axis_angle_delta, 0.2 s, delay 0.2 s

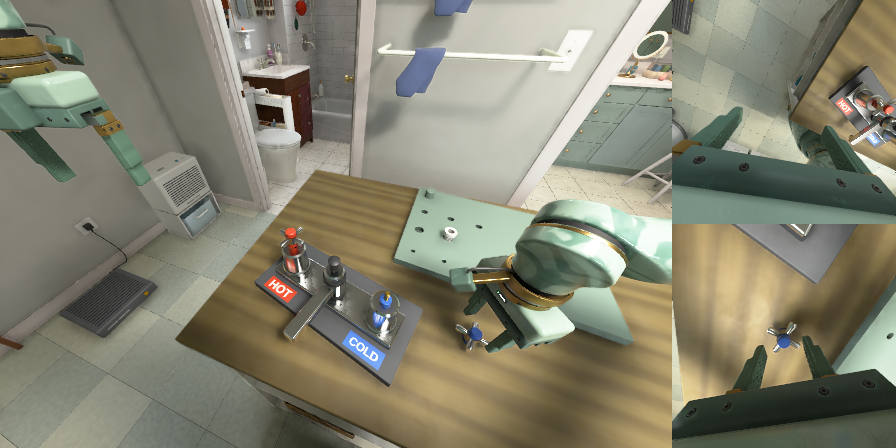R 356 -225 59, 0 0 -100, 97 24 0, 50. L 436 369 273, 0 0 -100, 0 -100 0, 110. Base. Camera 181 7 441, 73 6 -69, 8 -100 0

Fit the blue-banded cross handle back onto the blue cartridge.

right position: 0.0 0.1 -0.7
left position: 0.0 0.0 0.0; rotation: 0.75 -0.53 -0.40 0.1
base: 0.0 0.0 0.0
